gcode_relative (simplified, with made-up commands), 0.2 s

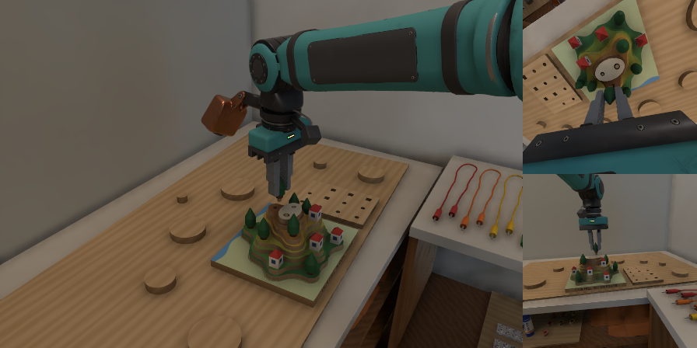R 729 1 100, 0 0 -100, -19 98 0, 20. Camera 184 407 503, 73 -49 -49, -56 -83 -1

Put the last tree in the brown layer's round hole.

G91 G1 X0.4 Y3.7 Z-1.7 A0.0 B0.0 C0.0 S16.1
